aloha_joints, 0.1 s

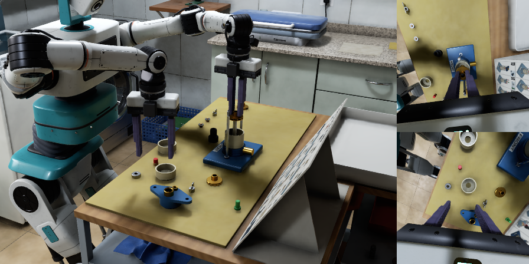R joints 126 42 -120 113 -67 77 -41, 409 -187 120, 0 0 -100, 98 21 0, 77. L joints 105 9 -92 57 -78 98 -49, 562 64 167, 0 0 -100, 99 -13 0, 17. Torso joints 320. Base. Camera 915 -1215 713, -31 85 -42, 94 35 1
[1.826, 0.160, -1.614, 0.990, -1.361, 1.709, -0.862, 0.13, 2.207, 0.728, -2.099, 1.971, -1.169, 1.339, -0.715, 0.60, 0.320, 0.000, 0.000, 0.000]

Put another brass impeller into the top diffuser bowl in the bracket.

[1.782, 0.176, -1.629, 1.030, -1.384, 1.662, -0.845, 0.00, 2.206, 0.728, -2.100, 1.970, -1.169, 1.339, -0.716, 0.60, 0.320, 0.000, 0.000, 0.000]
